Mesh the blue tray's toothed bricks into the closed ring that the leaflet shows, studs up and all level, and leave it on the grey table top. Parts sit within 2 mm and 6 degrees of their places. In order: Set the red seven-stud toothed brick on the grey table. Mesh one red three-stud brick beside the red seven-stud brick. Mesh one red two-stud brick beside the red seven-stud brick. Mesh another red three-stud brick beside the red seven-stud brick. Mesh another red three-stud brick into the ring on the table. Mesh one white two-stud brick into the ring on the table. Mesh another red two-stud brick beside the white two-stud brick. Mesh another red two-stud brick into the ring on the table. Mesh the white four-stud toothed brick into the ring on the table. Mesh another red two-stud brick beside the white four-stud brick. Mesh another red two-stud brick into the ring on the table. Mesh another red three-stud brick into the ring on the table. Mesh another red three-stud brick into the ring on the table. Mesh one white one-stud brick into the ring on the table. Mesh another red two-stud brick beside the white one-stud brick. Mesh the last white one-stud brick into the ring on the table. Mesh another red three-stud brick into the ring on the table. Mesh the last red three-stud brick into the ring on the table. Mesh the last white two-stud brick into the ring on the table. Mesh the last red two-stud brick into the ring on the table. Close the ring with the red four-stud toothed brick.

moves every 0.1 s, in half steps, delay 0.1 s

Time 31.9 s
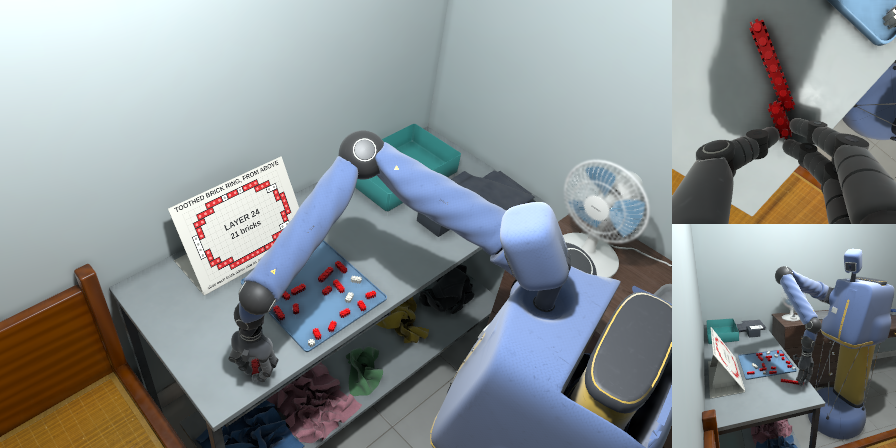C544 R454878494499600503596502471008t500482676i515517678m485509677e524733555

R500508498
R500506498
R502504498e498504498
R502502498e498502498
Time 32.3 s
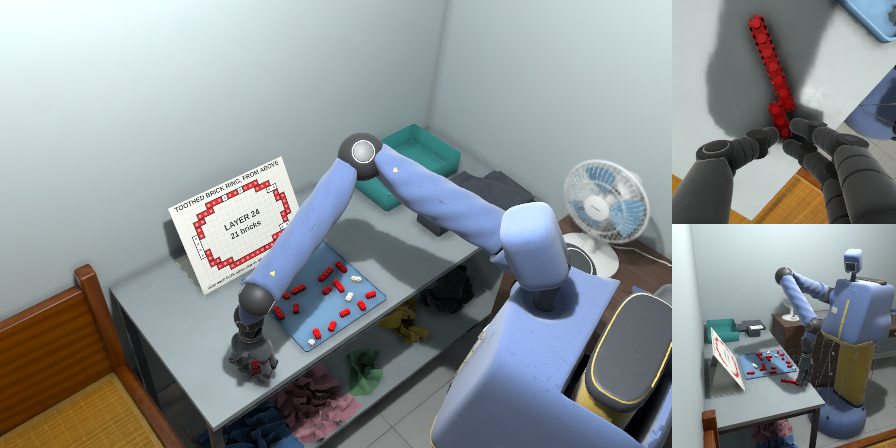C544 R454880494499600503596502471008t500482676i515517678m485509677e524735555

R502500498500496500500e498502498
R502498498500492500500t500501499e498502498
Rt500501500i500499500e500502500
Rt500499500i500501500m500501500
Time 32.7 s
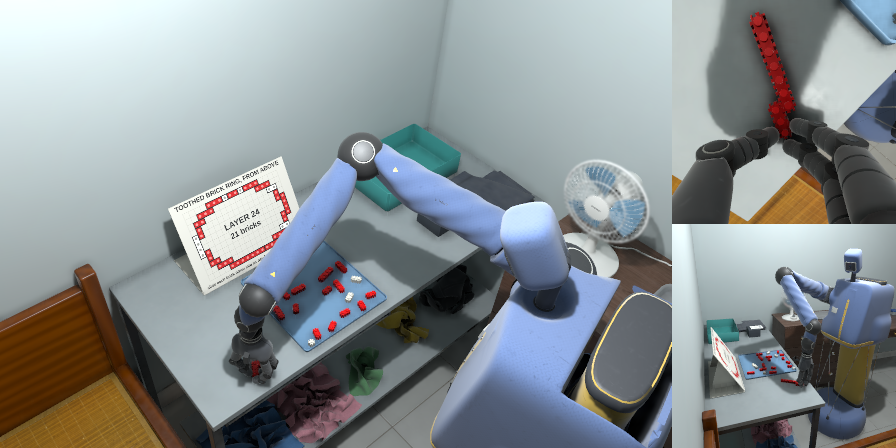C544 R454880494499600503597502475008t500482676i515517678m485509677e524734554

Rt500498500i500502500m500503500
R500498500t500496500i500504500m500504500
Rt500495500i500505500m500505500
Ri500503500m500509501
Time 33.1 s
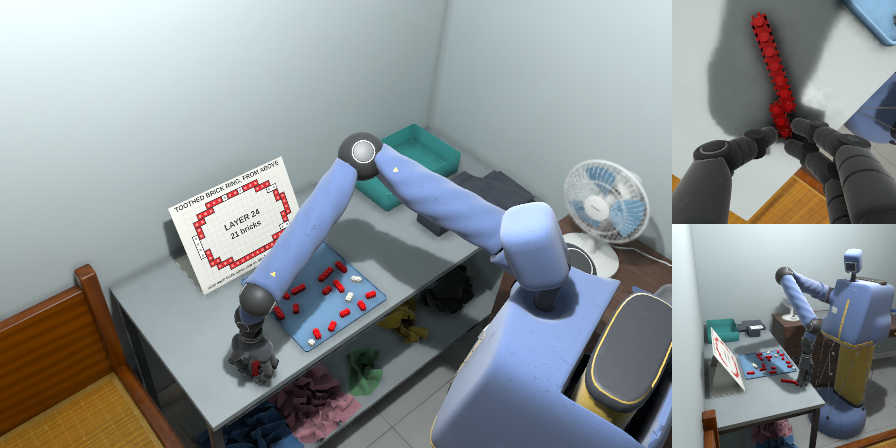C544 R454880494499600503597502475014t500479676i515519678m485512677e524734554

Rt500499500m500509501
hold
hold
hold
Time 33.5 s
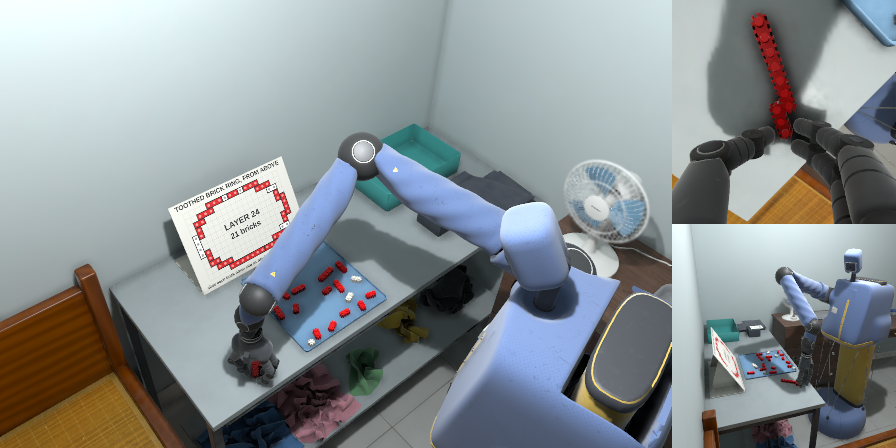C544 R454880494499600503597502475022t500477676i515522678m485521678e524734554

R502490498
R502480498
R502470498
R502466502
R510472515500506500500
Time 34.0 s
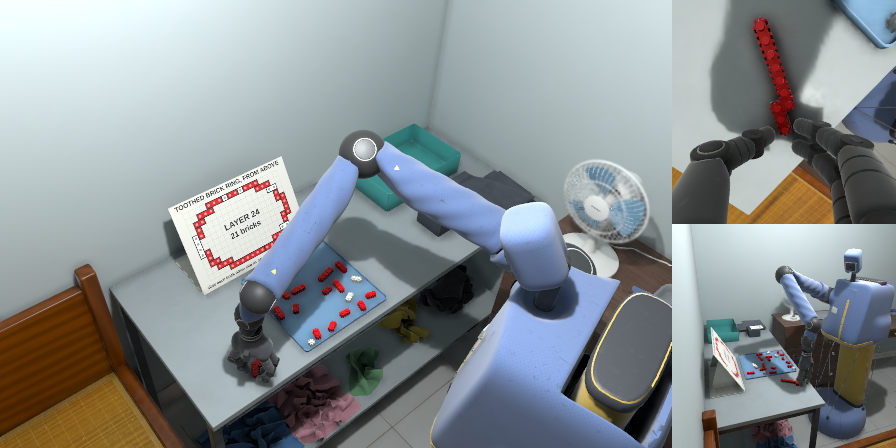C544 R454877494499600503597502475022t500477676i515522678m485521678e525732555

R522482534500512500500
R537490556500518500500e530494555
R549492573498524500500e540494570
R556494586498530498500e550498583
